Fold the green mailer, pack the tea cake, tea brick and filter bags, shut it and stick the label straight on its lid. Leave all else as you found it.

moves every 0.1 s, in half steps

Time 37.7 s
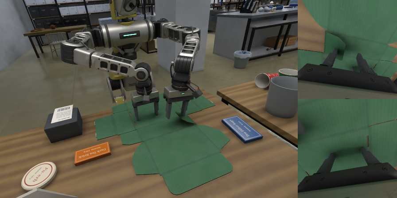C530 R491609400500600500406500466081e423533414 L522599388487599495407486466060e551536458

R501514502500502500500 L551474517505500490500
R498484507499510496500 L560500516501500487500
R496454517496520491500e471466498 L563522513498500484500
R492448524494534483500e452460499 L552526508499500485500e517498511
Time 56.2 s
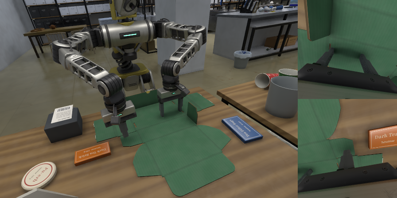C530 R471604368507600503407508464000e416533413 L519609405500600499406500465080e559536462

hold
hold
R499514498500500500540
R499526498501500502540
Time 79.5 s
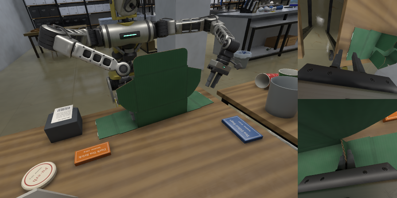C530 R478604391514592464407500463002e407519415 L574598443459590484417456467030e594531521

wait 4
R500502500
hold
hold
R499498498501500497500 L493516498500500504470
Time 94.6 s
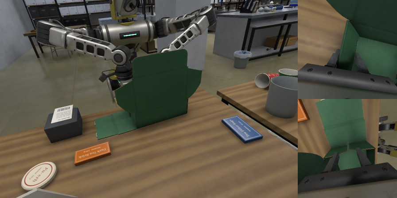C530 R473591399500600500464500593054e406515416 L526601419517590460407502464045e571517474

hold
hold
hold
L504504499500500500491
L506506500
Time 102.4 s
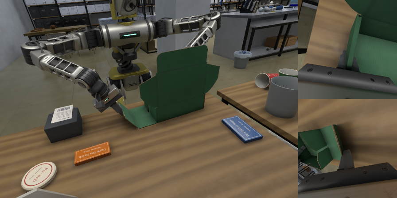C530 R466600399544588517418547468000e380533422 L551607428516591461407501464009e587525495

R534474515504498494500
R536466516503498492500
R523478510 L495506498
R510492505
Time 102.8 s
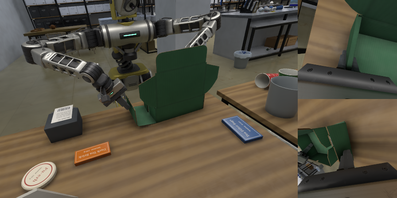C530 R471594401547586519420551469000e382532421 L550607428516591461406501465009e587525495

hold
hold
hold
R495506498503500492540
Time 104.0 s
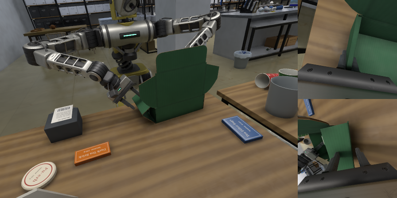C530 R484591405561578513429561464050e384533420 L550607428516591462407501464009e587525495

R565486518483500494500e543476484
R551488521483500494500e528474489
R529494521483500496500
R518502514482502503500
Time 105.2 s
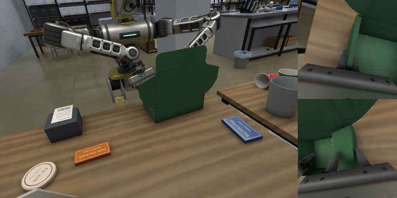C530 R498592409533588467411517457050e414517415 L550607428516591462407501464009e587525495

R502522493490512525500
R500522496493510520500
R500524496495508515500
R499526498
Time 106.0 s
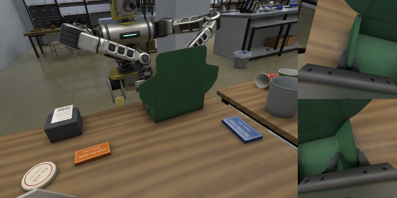C530 R499601408516590459407500464050e427520416 L550607428516591462407501464009e587525495

R500508500
hold
hold
hold
hold
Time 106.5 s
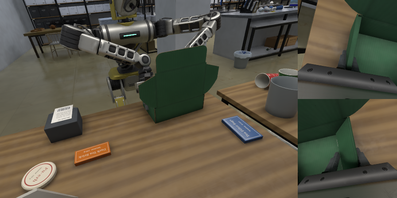C530 R499602408516590459407500463050e427520416 L550607428516591462407501464009e587525495

R497502497500500500491
R492506495
R492506495500498500491
R489506493
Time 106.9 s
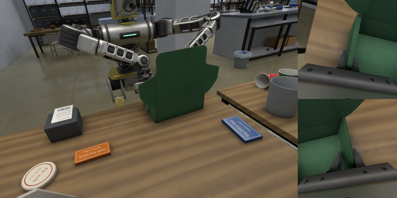C530 R497602407516590459407500463033e426520415 L550607428516591462407501464009e587525495

R489508493500500500491
R486510492
R486512492501500502491
R485512493501500502500
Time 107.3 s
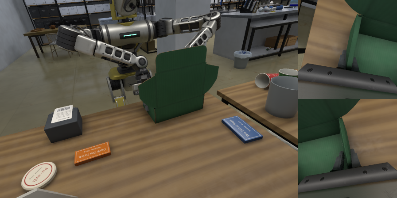C530 R495603406516590459407500463019e424521415 L550607427516591462407501464009e587525494

R490510495501500502491
R490510495501502502500
R494508496501502502495
hold
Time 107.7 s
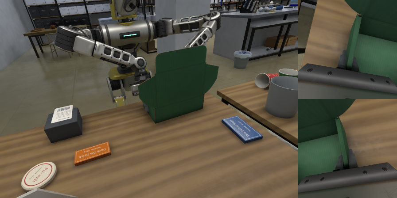C530 R494604406516590459407500463010e423521415 L550607427516591462407501465009e587525494

R497506497501500502496
hold
R497506497501500502496
R497508497500500500507
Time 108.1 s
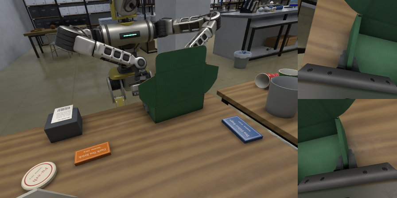C530 R494604406516590459407500464009e423521415 L550607427516591462407501464009e587525494

R497514499
R497520497
R497526497
R497532499
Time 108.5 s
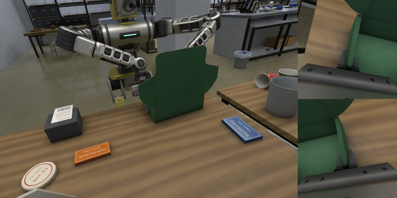C530 R494605406516590458407500464009e423522415 L550607427516591462407501464009e587525494

R497532499
R497536499
R497538499
R497542499
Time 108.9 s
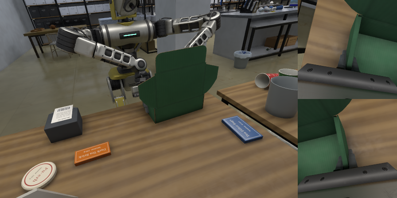C530 R494606406516590459407500464010e423523415 L550607428516591462407501464009e587525494

R497542499
R497540499500498500507
hold
hold
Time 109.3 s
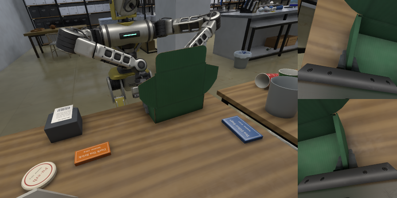C530 R494607406515591461407500464010e423523415 L550607428516591462407501464009e587525494

hold
hold
hold
R499520498498498501500 L502502499501500497500
R498504501500498500500e503496501 L498500501
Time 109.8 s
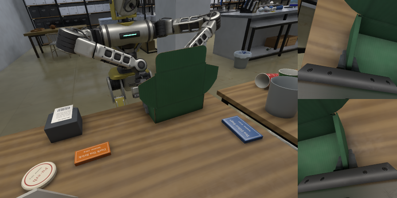C530 R494607406515591461407500464010e423523415 L550607428516591462407501464009e587525494

R485500495e485490499 L485498495
R470500488 L470498488
R456500480 L455502483
R448502477 L449504479
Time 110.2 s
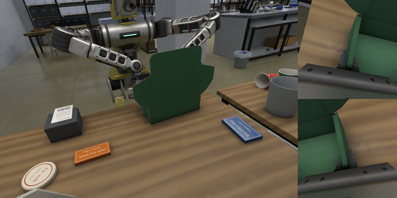C530 R488607404515591462407500463010e417521414 L544606425517591462407502464009e584525489

R446500476 L447502478
R446500476 L447502478
R454502479 L454504481
R466502485 L465504488
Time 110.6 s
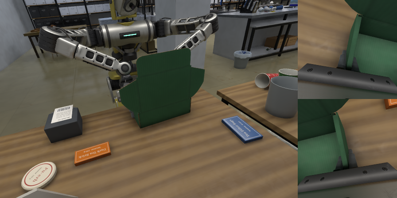C530 R477607399515591462407500463010e406520415 L532606421517591462407502464009e577526479

R482502492 L480502493
hold
R499500498
L500502500
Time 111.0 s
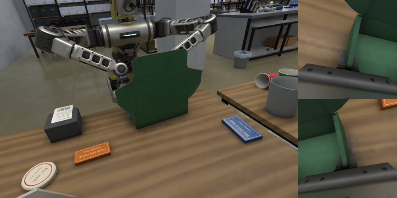C530 R474607398515591462407500463009e403520416 L530607420516591462407502464009e576526477

R501502497498500501526 L500502500503500497526
hold
hold
hold
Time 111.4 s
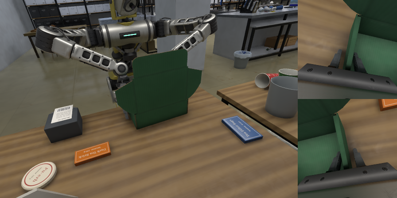C530 R474606398515591462407500463035e404520415 L530606420517591463407503464035e575526477

R500500500 L501500502
R497484508 L498486507
R492460518 L495466515
R488434526499500498500e478456515 L491444521
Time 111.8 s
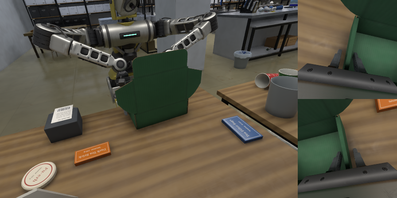C530 R473600401515591461407500463035e402518416 L529601422517591463407503464035e576524477

R483422528 L489432528e507456519
R467420508500502500500 L496422536501492504500e508450527
R449428483500506500500 L508420544505482507500
R437454451500506500500 L524430546508470510500
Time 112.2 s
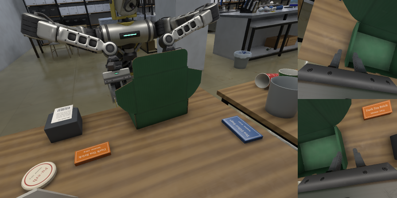C530 R465584401515591461406501465035e391508422 L529585431517592466410501456035e578514484

R431484426501508502500 L538446543511460513500
R429500414501508502500 L547462540512456515500
R431502413500508500500 L552472536512454515500
R429502414500508500500e456536514 L551476534512454515500
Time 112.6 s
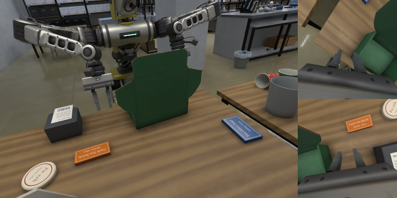C530 R449583383513591460404500471035e378512427 L540576439516597480430497429035e584512495

R428500412498508501500 L551478532510456515500
R429502414498510501500 L550478535509456514500
R431500415500510500500 L550476535511456513500
R431500413500508500500 L549476533512456515500
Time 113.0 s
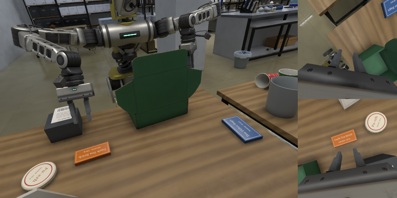C530 R434584364510591460403500477035e373517429 L550571446510599492457497410035e589514506

R431500413498508501500 L548476531512456515500
R431500415498508501500 L546478532511458513500
R431500413498508501500e518504487 L539480528509464512500
R431500413500508500500 L523488515505478507500
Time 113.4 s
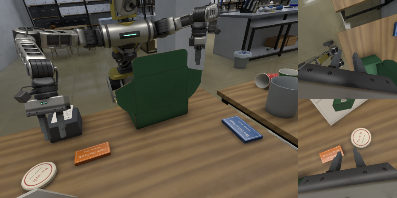C530 R420584347508591459402500482035e374520427 L559567452502600500482500402035e592516516

R434504416500508500500
R443522430498506501500
R456540446498506501500
R476550471
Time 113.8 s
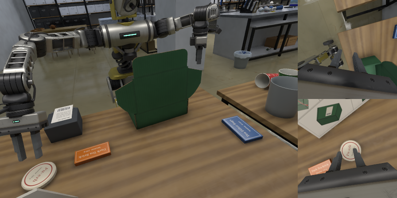C530 R407589332506591459401500487035e381525422 L560567452501600501486501401035e592516516

R494550489
R500532500
hold
L501500502
hold
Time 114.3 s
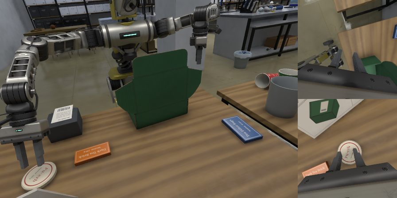C530 R407595331505591458401500487035e383528421 L560567453501600501486501401035e592516516

R500500500500500500540
R500500500500500500540
R500500500500500500540
R502500499500500500540
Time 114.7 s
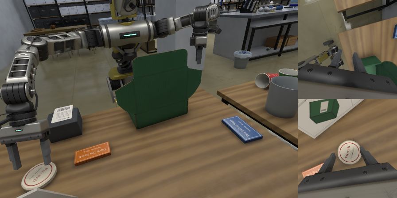C530 R407595331505591458401500487077e383528421 L560567453501600501486501401035e592516516

R502500499500500500533
hold
R498506501
R497526503
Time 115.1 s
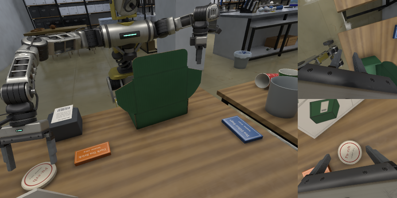C530 R407595331505591458401500487110e383529421 L560567453501600501486501401035e592516516

R497546503
R496550501
R498544501
R501534502
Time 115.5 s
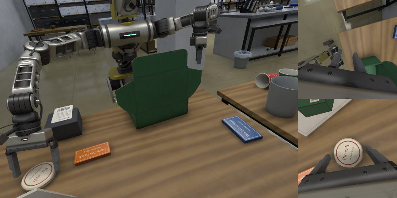C530 R406604332505591458401500487110e384533420 L560567453501600501486501401035e592516516

R502524499
R500512500
hold
hold
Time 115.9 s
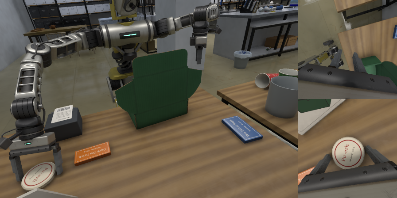C530 R406608332505591458401500487110e385535420 L560567453501600501486501401035e592516516

hold
R500500500500500500477
hold
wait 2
R500496500
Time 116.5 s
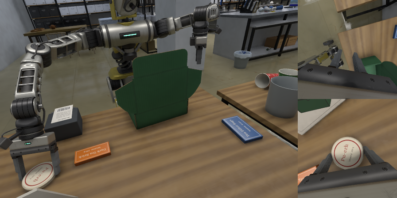C530 R406608332505591458401500487095e384535420 L560567453501600501486501401035e592516516

R500478500
R500454500
R500428500 L500500500
R503412501
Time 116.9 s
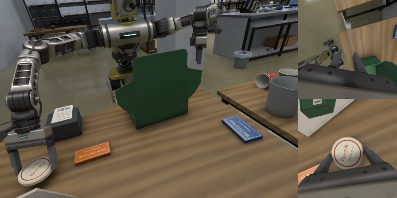C530 R406602332505591458401500487095e382531421 L560567453501600501486501401035e592516516

R505402507e485450512
R512404519 Le498492501
R529426547501498502500
R545454573501494502500
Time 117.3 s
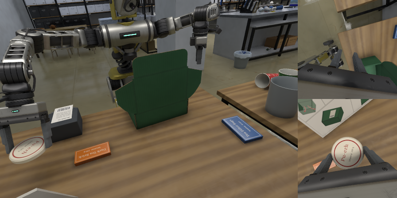C530 R408581335505591458401500487095e378520425 L560567453501600501486501401035e591515516

R554478586500494500500
R556494592502494499500
R557500594502494499500
R559500593502494499500
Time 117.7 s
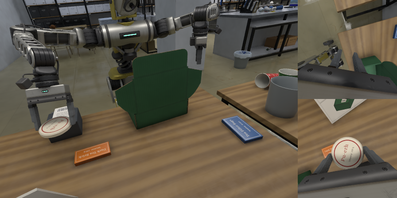C530 R421577356507591458402499482095e369517431 L560567453501600501486501401035e591515516

R559502593502492499500
R559502593502492499500e491492510
R559500593500494500500e500488504
R560500591500494500500e507488497
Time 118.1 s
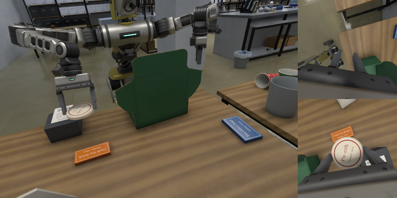C530 R434577376509591459403499477095e367516434 L560567453501600501486501401035e591515516

R568502583502494499500e523480487
R580502575502492499500
R590500562502492499500
R598500548500494500500
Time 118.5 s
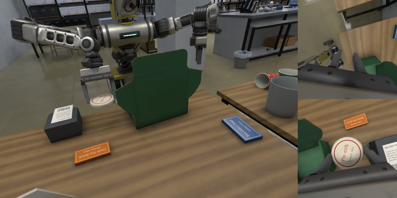C530 R451577392511591460404499472095e376511429 L560567453501600501486501401035e591515516

R601500541500494500500
R602500538499492498500e597478468
R602500538501492497500e600480475
R602500536502494499500
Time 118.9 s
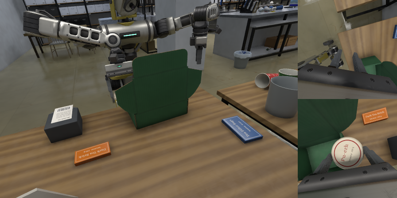C530 R473578400513591460405500468095e397506421 L560567453502600501486501401035e591515516

R602500536500494500500
R602504536499494498500
R594524535499494498500
R580548530500494500500
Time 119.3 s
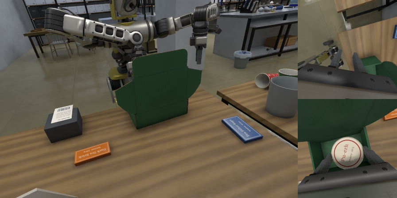C530 R495580408515591461407500464095e419507418 L560567453502600501486501401035e591515516

R549576518
R520594507499498498500e540546493
R503592503
R500578500
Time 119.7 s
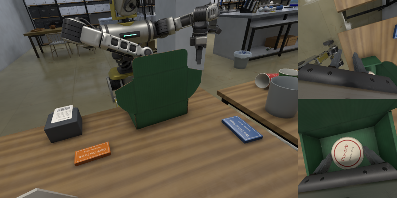C530 R502598411516591461407500463095e430516417 L560567453501600501486501401035e591515516

R497558499
R498540501
R497520499
hold
